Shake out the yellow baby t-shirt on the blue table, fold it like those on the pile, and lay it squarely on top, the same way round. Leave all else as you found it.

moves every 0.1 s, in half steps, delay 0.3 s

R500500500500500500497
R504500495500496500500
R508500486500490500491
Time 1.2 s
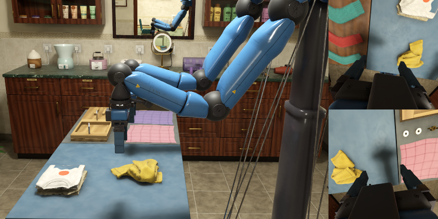C517 R467621602500600500498500600094e545577609 L469608495500600500498500600094e544574501

R515502474500482500500
R521506466500476500493
R523510462500472500500
R523512462500470500494
R523516462500470500500
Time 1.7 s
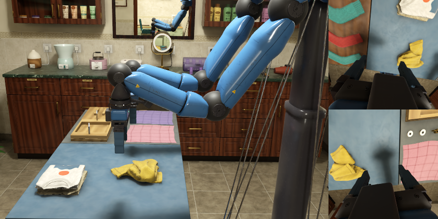C517 R470622597500600500485500599078e548578607 L469608495500600500498500600094e544574501

R523518465500472500494
R523522465500472500500
R523524465500470500493
R524526466500470500500
R524528466500470500494
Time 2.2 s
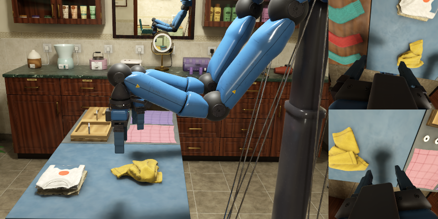C517 R476627587500600500459500591066e553580604 L469608495500600500498500600094e544574501

R522530467499472498500
R522530467497472499494
R522532467498470501500
R521534470500470500495
R521540470500472500500
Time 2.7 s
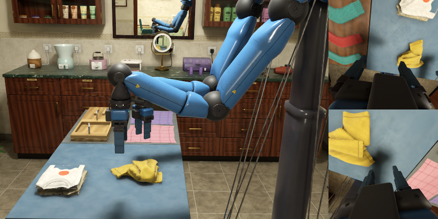C517 R482635577500600500435500576047e558582602 L469608495500600500498500600094e544574501

R521548470500472500500
R518544477500474500500
R514534484498480501500
R510522489498488501500
R504508495500496500497
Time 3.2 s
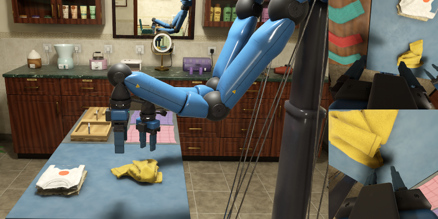C517 R488646570500600500417500555042e561583600 L469608495500600500498500600094e544574501

R500500500500500500497
R500498500500500500497
hold
hold
R500500500
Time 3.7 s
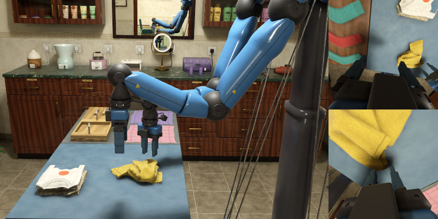C517 R489649568500600500414500551039e562583600 L469608495500600500498500600094e544574501

R498510501
R498522501
R498526501
R498526501
R500524500500502500500
R500522500
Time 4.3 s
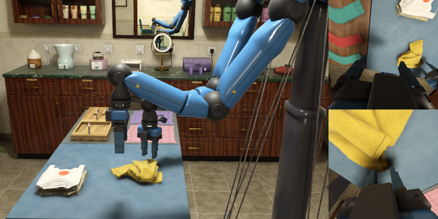C517 R488653568500600500414500551039e561583600 L469608495500600500498500600094e544574501

R500514500
hold
R500500500
hold
hold
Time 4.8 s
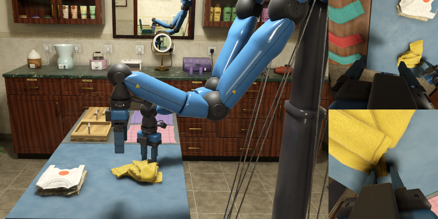C517 R488658568500600500414500552039e560583599 L469608495500600500498500600094e544574501

hold
R500504500
R500508500
R500508500498500501500
R500508500
R500508500
R500510500
R500500500
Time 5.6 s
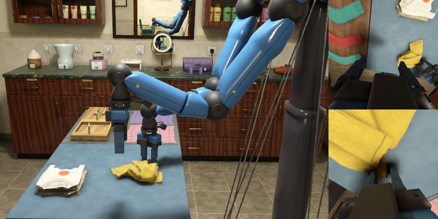C517 R488660568500600499414500552039e560583599 L469608495500600500498500600094e544574501

hold
hold
hold
R501500502
hold
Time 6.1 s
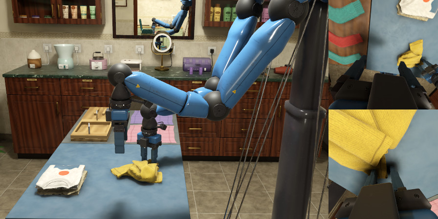C517 R488660568500600499414501552039e560582599 L469608495500600500498500600094e544574501

R501502502501498502496
hold
R500504500
hold
hold
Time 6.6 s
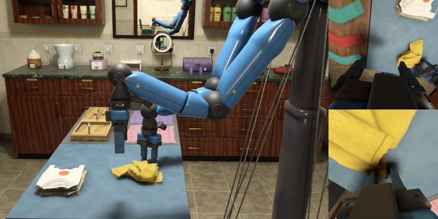C517 R488660568499600499414500551039e560583599 L469608495500600500498500600094e544574501

hold
R500504500500502500495
R500506500
R499504503502500499493
hold
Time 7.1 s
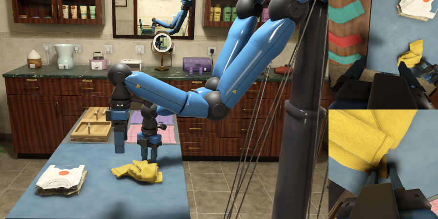C517 R488660568500600499414500551030e560583599 L469608495500600500498500600094e544574501

R498506501501500502500
hold
R501504502501500502495
hold
hold
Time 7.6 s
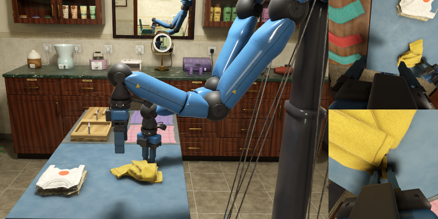C517 R488660568500600499414500551023e560582599 L469608495500600500498500600094e544574501

hold
R501506502502500499495
hold
hold
hold
R499506503500500500496
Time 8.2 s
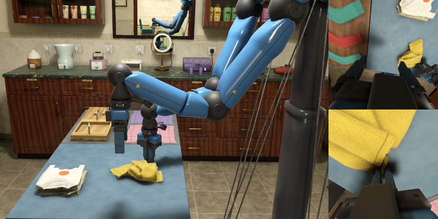C517 R488660568500600499414500551014e560582599 L469608495500600500498500600094e544574501

hold
hold
hold
R501506502503500501496
hold
R501506502500502500503
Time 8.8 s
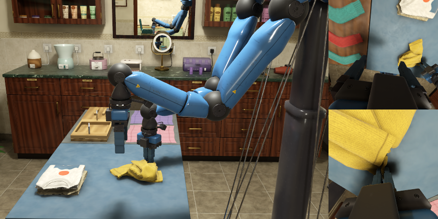C517 R488660568500600499414501551010e560582599 L469608495500600500498500600094e544574501

hold
R501506502502500499495
hold
hold
hold
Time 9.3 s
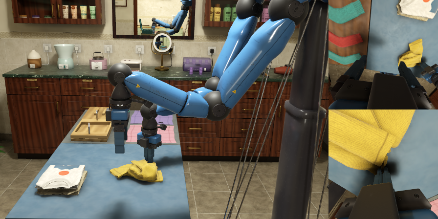C517 R488660568500600499414500551005e560582599 L469608495500600500498500600094e544574501

hold
hold
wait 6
R500492500
R497472499501498502500
R495448496501496502500
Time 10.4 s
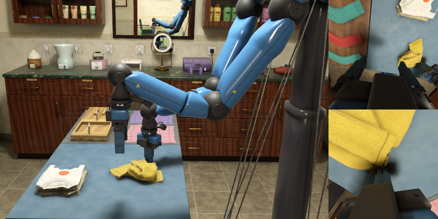C517 R488660568500600499414500551003e559582599 L469608495500600500498500600094e544574501

R495432496500496500500
R494426499499494503500
R491426501500494507500
R487428501500492512500
R485426502499490517500
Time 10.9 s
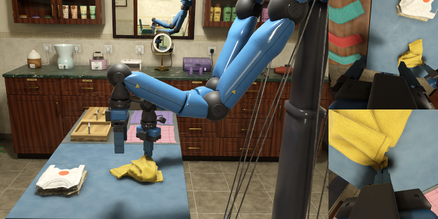C517 R487648568499600500413499549003e561583600 L469608495500600500498500600094e544574501

R483426503498490520500
R482426504498490520500
R482426504498490520500
R482426504498490520500
R480426503498490520500
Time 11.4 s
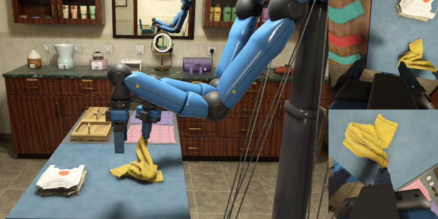C517 R483627568484599498410487542003e564584601 L469608495500600500498500600094e544574501

R482426502498490520500
R484426501500492519500
R484424501500494519500
R484424501500494519500
R485426502500494519500
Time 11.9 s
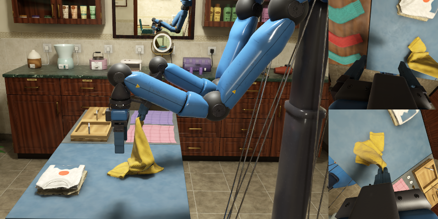C517 R478607569467594494410470533003e564584601 L469608495500600500498500600094e544574501

R485426502502494518500
R484424501502494518500
R486422500500494519500
R486424500500494519500
R486424500500494519500
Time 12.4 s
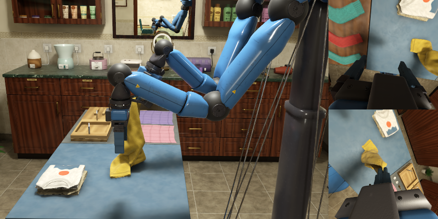C517 R474586569451587492415455528003e560583599 L469608495500600500498500600094e544574501

R487424501500494519500
R487422501500494519500
R487426499502494518500
R490438499501494516500
R493456500500496512500
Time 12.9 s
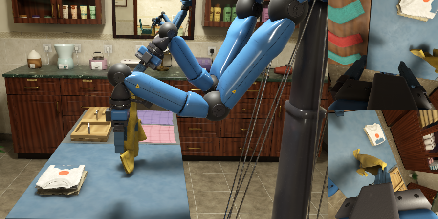C517 R470565569437577488423441524003e554580597 L469608495500600500498500600094e544574501

R497478499
hold
R500498500
hold
hold
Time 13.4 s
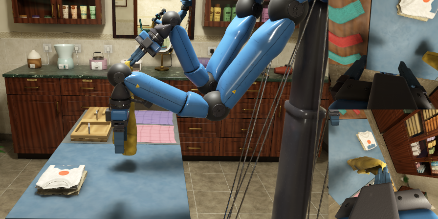C517 R468553569431571487428433521003e550577595 L469608495500600500498500600094e544574501

hold
hold
hold
hold
hold
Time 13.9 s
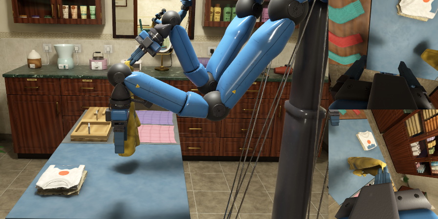C517 R468553569431571487428433521003e550577595 L469608495500600500498500600094e544574501

hold
hold
hold
hold
hold
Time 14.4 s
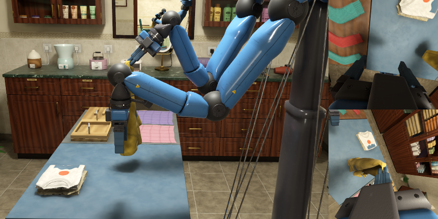C517 R468553569431571487428433521003e550577595 L469608495500600500498500600094e544574501

hold
hold
hold
hold
hold
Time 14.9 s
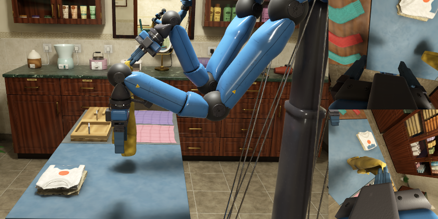C517 R468553569431571487428433521003e550577595 L469608495500600500498500600094e544574501

hold
hold
hold
hold
hold
